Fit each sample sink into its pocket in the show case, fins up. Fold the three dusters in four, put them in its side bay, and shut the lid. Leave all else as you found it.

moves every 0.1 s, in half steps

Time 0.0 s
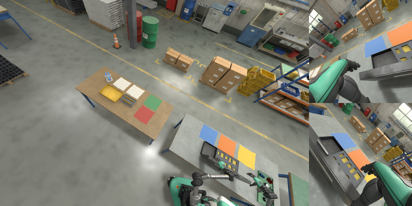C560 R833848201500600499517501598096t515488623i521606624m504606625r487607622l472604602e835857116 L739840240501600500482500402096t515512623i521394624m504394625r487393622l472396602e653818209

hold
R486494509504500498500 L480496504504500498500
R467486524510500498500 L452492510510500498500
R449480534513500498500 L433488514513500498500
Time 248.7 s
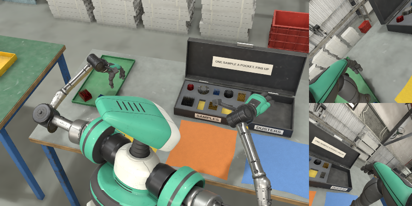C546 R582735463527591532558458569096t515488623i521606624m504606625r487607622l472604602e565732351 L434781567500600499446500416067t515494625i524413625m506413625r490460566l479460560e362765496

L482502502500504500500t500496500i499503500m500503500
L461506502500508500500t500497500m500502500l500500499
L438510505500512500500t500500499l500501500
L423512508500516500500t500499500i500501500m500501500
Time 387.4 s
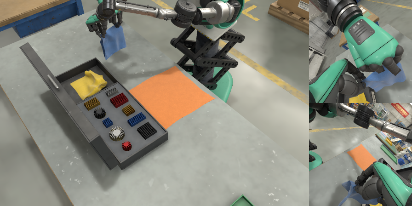C549 R455708548502600500576498436000t514536624i522549625m507549625r490543556l478542551e458685636 L438707529500600500577500436000t515464625i524448626m507451625r489457556l478458551e531684530

B527508482
B530509480
B532509479
B533509478
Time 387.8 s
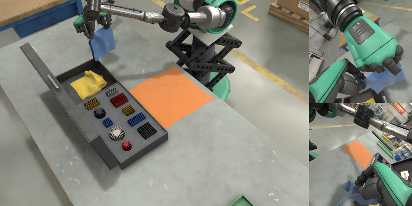C549 R442708545502600499573498431000t514536624i522549625m507549625r490543556l478542551e450685632 L424707527500600500573500431000t515464625i524448626m507451625r489457556l478458551e517684523

B533509477
B533509477
B532509478
B531509479
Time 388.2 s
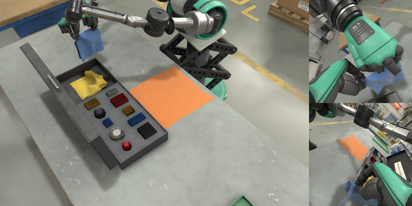C549 R427708543502600499568498426000t514536624i522549625m507549625r490543556l478542551e442685630 L408707526501600500568500426000t515464625i524448626m507451625r489457556l478458551e501684515

B529509481
B527508483
B524507484
B520506486
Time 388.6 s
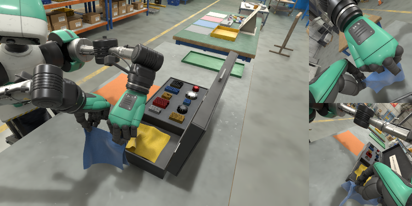C537 R463601353500600502543498590000t514536624i522549625m507549625r490543556l478542551e377578334 L485600341500600501543500590000t515464625i523448626m507451625r489457556l478458551e461577431

B515504489
B511503492
B507502495
hold
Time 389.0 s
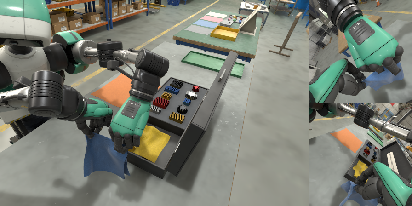C537 R465601347500600502545498589000t514536624i522549625m507549625r490543556l478542551e379578331 L487600336500600501545500589000t515464625i523448626m507451625r489457556l478458551e465577426

hold
hold
hold
hold
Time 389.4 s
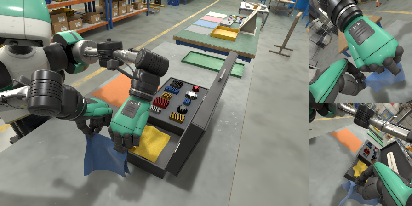C537 R465601348500600502545498589000t514536624i522549625m507549625r490543556l478542551e379578331 L487600336500600500545500589000t515464625i523448626m507451625r489457556l478458551e465577426

hold
hold
hold
hold
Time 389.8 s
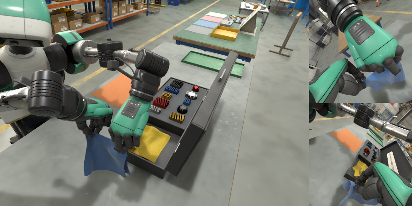C537 R465601348500600502545498589000t514536624i522549625m507549625r490543556l478542551e379578331 L487600336500600500545500589000t515464625i523448626m507451625r489457556l478458551e465577426

hold
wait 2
R500510500 L500510500
R501522499 L501522499
R506538497 L504538496
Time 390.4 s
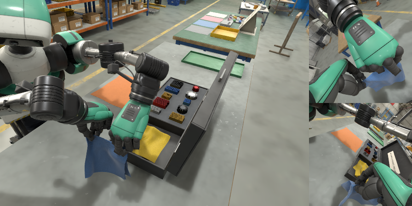C537 R466604347500600502545498589000t514536624i522549625m507549625r490543556l478542551e379579331 L487603336500600500545500589000t515464625i523448626m507451625r489457556l478458551e467578427

R509546495 L509548495
R509550497 L510550499
R511546503 L511546503
R515538513 L515538513
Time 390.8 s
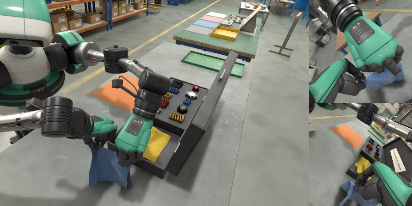C537 R468615347500600502545498589000t514536624i522549625m507549625r490543556l478542551e379584330 L490614335500600501545500589000t515464625i523448626m507451625r489457556l478458551e470584429

R520532522e512506508 L519530520
R524524529 L526524531
R530518535 L528520536
R531518539 L531518539
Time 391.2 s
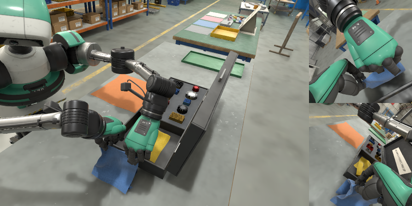C537 R474620354500600502545498589000t514536624i522549625m507549625r490543556l478542551e384585332 L495619342500600500545500589000t515464625i523448626m507451625r489457556l478458551e475587435

R533516541 L533516541e523506539
R531514542 L531514542
R530514543 L530512543500502500500
R528512542 L527512543
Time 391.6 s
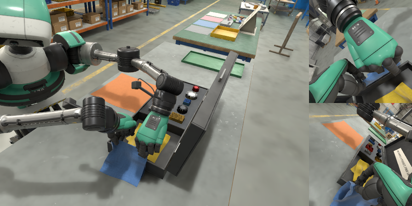C537 R481623363500600502545498589000t514536624i522549625m507549625r490543556l478542551e390587337 L502622351500600500546500589000t515464625i523448626m507451625r489457556l478458551e480589443

R527512543e525496523 L527512543
R527510543 L528512545
R527510546 L528512545
R527512546 L525510545e511502539
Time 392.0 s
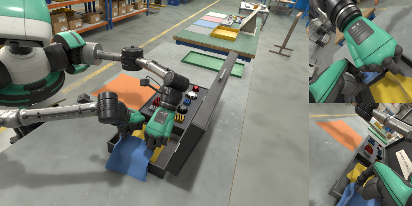C537 R487626373500600502545499589000t514536624i522549625m507549625r490543556l478542551e396587342 L508625361500600500546500589000t515464625i523448626m507451625r489457556l478458551e484592452

R525512545 L524512546
R524512546 L524512546
R524516546 L524516546
R523518545 L524518546
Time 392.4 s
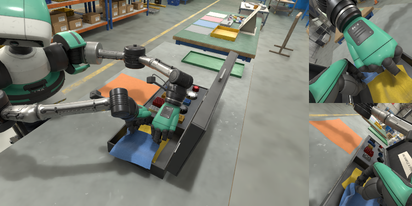C537 R492629382500600502545499589000t514536624i522549625m507549625r490543556l478542551e401589349 L514628371500600500546500589000t515464625i523448626m507451625r489457556l478458551e486593460

R523518545 L523518545
R521516546 L523516545
R523516545 L521516546
R521514540e519502537 L520514542
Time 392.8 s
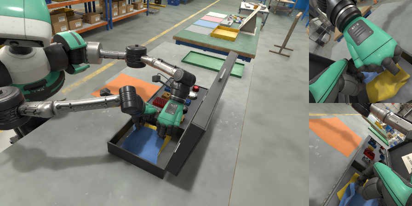C537 R497633392500600502545498589000t514536624i522549625m507549625r490543556l478542551e406591357 L519632380500600500546500589000t515464625i523448626m507451625r489457556l478458551e487596467

R517514536e516500535 L519512535
R512510527 L513510526
R508506517 L508508517
R504502507 L503504509
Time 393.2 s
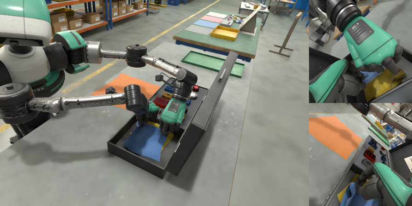C537 R499635397500600502545498589000t514536624i522549625m507549625r490543556l478542551e409592363 L521634385500600500546500589000t515464625i523448626m507451625r489457556l478458551e487597471

hold
hold
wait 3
L499498501
hold
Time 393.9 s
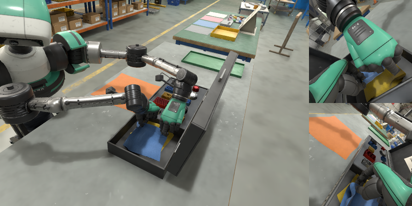C537 R500635397500600502545498589000t514536624i522549625m507549625r490543556l478542551e409592363 L521634385500600500546500589000t515464625i523448626m507451625r489457556l478458551e487597472

R499500501
hold
hold
hold
R501510501 L500510500t504463482
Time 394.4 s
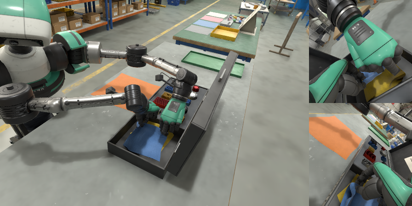C537 R500635397500600502545498589000t514536624i522549625m507549625r490543556l478542551e409592363 L521634385500600500546500589000t515464625i523448626m507451625r489457556l478458551e487597472

R503520503t504527488i498490495m498491494r500500502l500499501 L501520501t503471487i497513494m498509493r500500502l500501501
R503516503t502509496i501505500m499504498r500499504l501497503 L500516503t501490495i500499498m499496498r500501503l501503503
Rt501495500i501513501m500514501r500498508l501498507 Lt500506499i500489500m501486500r501502508l501502507
Rt501491500i501515500m500515501r500499505l500499504 Lt500510500i499489499m503485501r500501505l501501505
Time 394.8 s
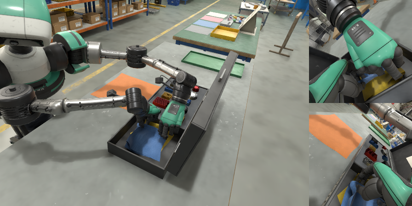C537 R500638397500600502545498589007t515536623i523558626m506559625r490541562l479539556e409593364 L521637386500600500546500589008t515464623i524441626m505441624r490459562l479461556e488598472

Rt500488502m500512502l500500502 L500498500t500512501i499488499m502488501
Rt500494501i500505500m500504501r500500502l500500502 Lt500505501i500495500m501496501r500500502l500500502
Rt500499500i500501500 Lt500501500
Rm500499500r500500502 Lm500501500r500500502l500500502
Rl500500501 Li500501500r500500502
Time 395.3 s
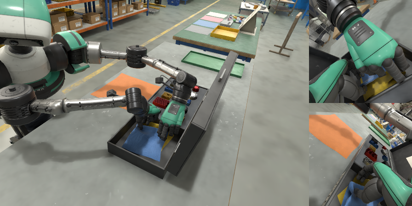C537 R500638398500600502545498589022t515529624i524566625m506566626r490541565l478539559e409593364 L521637386500600500546500589023t515472624i524434625m506434625r490459565l478461559e488598472

Rr500499501
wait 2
R497482500499500501500 L499486501
R497460500 L499470501499498501500
R496438498497502500500 L501452501e500476497
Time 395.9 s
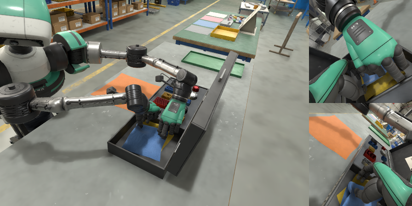C537 R500634397500600501545499589022t515529624i524566625m506566626r490540566l478539559e410591364 L521634386500600500546500589022t515472624i524435625m506434625r490459566l478461560e488597472

R492426497 L500444503
R482432484499506499500 L498440504500498500500
R470446468500512500500e467462444 L500444508500496500500
R459460450500520500500 L502450517500490500500
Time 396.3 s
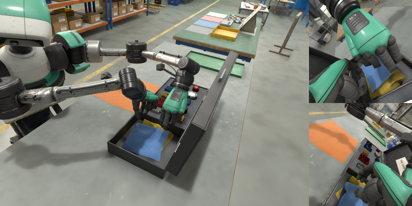C537 R496621394500600500550500587022t515529624i524566625m506566626r490540566l478539559e406584358 L522622387499600499544501590022t515472624i524435625m506434625r490459566l478461560e487592472

R451470442500524500500 L505458526500484500500
R446476439500524500500 L505466531500480500500
R447476440501524501500 L505470531500478500500
R450478443501524501500e434476444 L499474528500478500500
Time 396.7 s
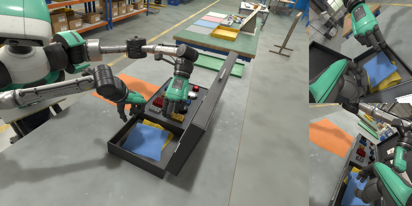C537 R485615381500600500565500576022t515529624i524566625m506566626r490540566l478539559e392579341 L523614393500600499531501595022t515472624i524435625m506434625r490459566l478461560e487590479

R452480446500524500500 L493480525500478500500
R459482453500526500500 L488486519500476500500
R467486459499530501500 L485488514500476500500
R473490462499530501500 L483490511500478500500
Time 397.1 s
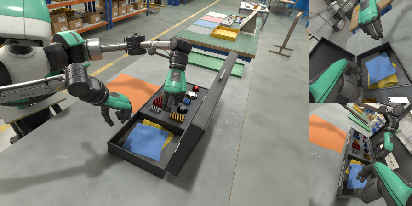C537 R476611370500600500579500561022t515529624i524566625m506566626r490540566l478539559e379574332 L520611397500600499514501599022t515472624i524435625m506434625r490459566l478461560e486589488

R473490465500530500500e454478483 L481492512501478501500
R473490465500530500500e455476487 L481492512501478501500e490492531
R473488465500532500500e457478489 L481490512500478500500
R473488465500532500500e459478492 L481488512499476499500
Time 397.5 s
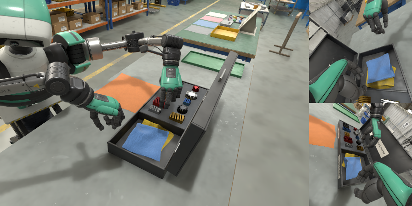C537 R471609362500600500591500541022t515529624i524566625m506566626r490540566l478539559e369570329 L517609399500600500497500600022t515472624i524435625m506434625r490459566l478461560e484588495

R473490465500530500500 L481492512500476500500
R474490464500530500500 L483492511500478500500
R474490464500530500500 L483492511500478500500
R476492468500528500500 L483492511500480500500
